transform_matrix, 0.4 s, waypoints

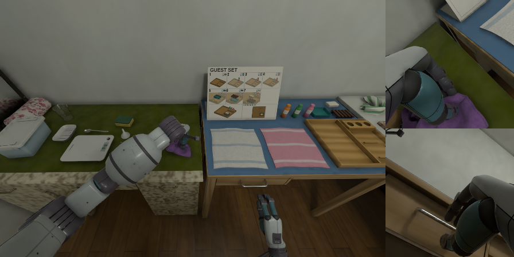R 465 -312 657, 97 1 -24, 24 0 97, 26, tips 21 35 153, 30 81 154, 5 81 154. L 729 46 747, -2 1 -100, -99 12 2, 14, tips 21 -39 153, 30 -72 155, 6 -75 155. Base. Head 0 46. Camera 216 0 1394, 70 0 -72, 0 -100 0
right matrix: -0.008 0.240 0.971 0.465 1.000 0.000 0.009 -0.312 0.003 0.971 -0.240 0.657; gripper: 0.026; thumb: 0.021 0.035 0.153; index: 0.030 0.081 0.154; middle: 0.005 0.081 0.154
left matrix: -0.119 -0.993 -0.018 0.729 -0.993 0.118 0.009 0.046 -0.006 0.019 -1.000 0.747; gripper: 0.014; thumb: 0.021 -0.039 0.153; index: 0.030 -0.072 0.155; middle: 0.006 -0.075 0.155
base: 0.000 0.000 0.000
head: -0.002 0.800

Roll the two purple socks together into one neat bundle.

right matrix: -0.008 0.240 0.971 0.465 1.000 0.000 0.008 -0.312 0.002 0.971 -0.240 0.656; thumb: 0.022 0.035 0.153; index: 0.030 0.082 0.154; middle: 0.006 0.082 0.155
left matrix: -0.119 -0.993 -0.004 0.722 -0.993 0.119 0.005 0.047 -0.005 0.005 -1.000 0.744; gripper: 0.000; thumb: 0.021 -0.045 0.153; index: 0.030 -0.061 0.154; middle: 0.006 -0.066 0.155
